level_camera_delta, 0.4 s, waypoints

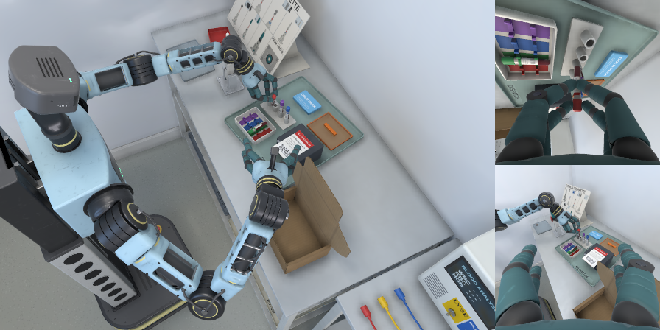R 58 845 543, 7 39 92, 99 6 -10, 112, tips 19 -66 131, 19 66 131, -19 66 131, -19 -66 131. L 75 1050 910, 57 80 -15, 58 -27 77, 0, tips 19 5 131, 19 -8 131, -19 -14 131, -19 14 131. Base. Camera 1174, 0 86 51, 100 0 0

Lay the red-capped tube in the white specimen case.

R500500500 L488513466547564511500t500498499i500504499m500505498r500495498 B500500500
